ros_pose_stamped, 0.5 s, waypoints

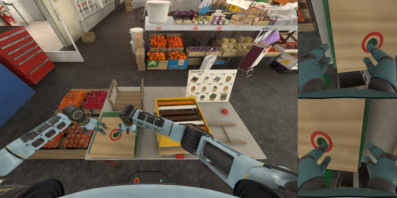R 383 129 889, 0 13 -99, -2 -99 -13, 84, tips 19 -50 131, 19 50 131, -19 50 131, -19 -51 131. L 386 336 890, 0 -14 -99, -2 -99 14, 85, tips 19 51 131, 19 -50 131, -19 -50 131, -19 50 131. Base. Head 0 50. Camera 130 2 1520, 64 0 -77, 0 -100 0
right_pose: {position: {x: 0.3829, y: 0.1290, z: 0.8893}, orientation: {x: -0.998, y: 0.008, z: -0.002, w: 0.067}}
right_gripper: {position: 0.0845}
right_thumb: {thumb_x: 0.0188, thumb_y: -0.0504, thumb_z: 0.1308}
right_index: {index_x: 0.0186, index_y: 0.0502, index_z: 0.1312}
right_middle: {middle_x: -0.0186, middle_y: 0.0504, middle_z: 0.1312}
right_ring: {ring_x: -0.0186, ring_y: -0.0507, ring_z: 0.1309}
left_pose: {position: {x: 0.3860, y: 0.3357, z: 0.8899}, orientation: {x: 0.997, y: -0.010, z: -0.002, w: 0.070}}
left_gripper: {position: 0.0848}
left_thumb: {thumb_x: 0.0187, thumb_y: 0.0509, thumb_z: 0.1310}
left_index: {index_x: 0.0186, index_y: -0.0501, index_z: 0.1313}
left_middle: {middle_x: -0.0186, middle_y: -0.0504, middle_z: 0.1310}
left_ring: {ring_x: -0.0186, ring_y: 0.0501, ring_z: 0.1310}
base: {forward: 0.0000, left: 0.0000, turn_left: 0.000}
head: {pan: 0.000, tilt: 0.873}

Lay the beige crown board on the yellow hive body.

right_pose: {position: {x: 0.3843, y: 0.1340, z: 0.8343}, orientation: {x: -0.998, y: 0.008, z: -0.002, w: 0.068}}
right_gripper: {position: 0.0846}
right_thumb: {thumb_x: 0.0188, thumb_y: -0.0506, thumb_z: 0.1308}
right_index: {index_x: 0.0186, index_y: 0.0505, index_z: 0.1311}
right_middle: {middle_x: -0.0186, middle_y: 0.0509, middle_z: 0.1305}
right_ring: {ring_x: -0.0186, ring_y: -0.0503, ring_z: 0.1310}
left_pose: {position: {x: 0.3869, y: 0.3313, z: 0.8348}, orientation: {x: 0.997, y: -0.010, z: -0.001, w: 0.070}}
left_gripper: {position: 0.0850}
left_thumb: {thumb_x: 0.0187, thumb_y: 0.0507, thumb_z: 0.1310}
left_index: {index_x: 0.0186, index_y: -0.0504, index_z: 0.1312}
left_middle: {middle_x: -0.0186, middle_y: -0.0501, middle_z: 0.1309}
left_ring: {ring_x: -0.0186, ring_y: 0.0504, ring_z: 0.1310}
base: {forward: 0.0001, left: 0.0000, turn_left: 0.000}
